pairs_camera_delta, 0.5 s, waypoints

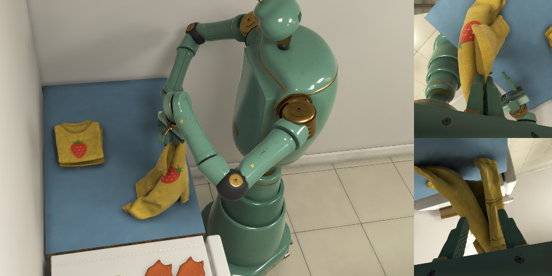R -128 17 1971, 5 95 -32, 99 -1 10, 45. L -110 9 1733, -10 52 85, -72 -63 29, 3. Base. Camera 1620, 10 -67 -73

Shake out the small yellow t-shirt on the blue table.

R: position x=+7 y=+22 z=-8 rotation rx=-7.8 ry=-4.8 rz=-4.8 grip=-3 | L: position x=+0 y=+0 z=+0 rotation rx=+0.0 ry=+0.0 rz=-0.1 grip=-3 | base forward=+0 left=+0 turn_left=+0.0
